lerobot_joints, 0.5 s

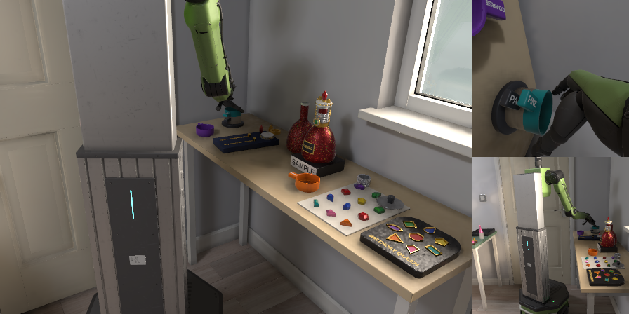R joints 17 9 61 -19 -53, 638 -297 839, 47 -61 -64, 80 61 1, 69, tips 15 -10 123, 15 104 124, 6 44 68, -10 42 60. Torso joints 829. Base. Camera -1129 -239 1378, 91 -4 -41, -3 -100 2
{"j1.pos": 17.5, "j2.pos": 9.2, "j3.pos": 60.6, "j4.pos": -19.3, "j5.pos": -52.7, "grip.pos": 72, "thumb_x.pos": 14.6, "thumb_y.pos": -10.3, "thumb_z.pos": 122.9, "index_x.pos": 15.4, "index_y.pos": 103.6, "index_z.pos": 124.4, "middle_x.pos": 6.1, "middle_y.pos": 43.8, "middle_z.pos": 67.5, "ring_x.pos": -9.9, "ring_y.pos": 41.8, "ring_z.pos": 59.9, "t1.pos": 829.2, "forward.pos": 0.0, "left.pos": 0.0, "turn_left.pos": 0.0}

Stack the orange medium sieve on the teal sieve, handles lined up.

{"j1.pos": -1.2, "j2.pos": 11.8, "j3.pos": 91.7, "j4.pos": -31.7, "j5.pos": -48.0, "grip.pos": 75, "thumb_x.pos": 15.5, "thumb_y.pos": -11.7, "thumb_z.pos": 123.2, "index_x.pos": 15.1, "index_y.pos": 105.8, "index_z.pos": 124.0, "middle_x.pos": 6.1, "middle_y.pos": 43.2, "middle_z.pos": 74.2, "ring_x.pos": -9.9, "ring_y.pos": 40.6, "ring_z.pos": 65.7, "t1.pos": 829.2, "forward.pos": 0.0, "left.pos": 0.0, "turn_left.pos": 0.0}
